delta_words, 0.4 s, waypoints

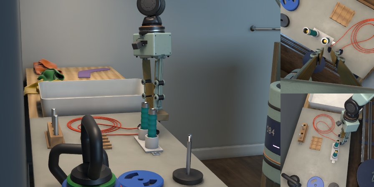R 54 367 1426, 5 99 -10, -59 11 80, 35. Camera 494, 1 23 97, 100 -2 0

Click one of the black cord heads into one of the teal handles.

R left 7 down 71 away 5 tipaway 4 cw 2 tipright 4
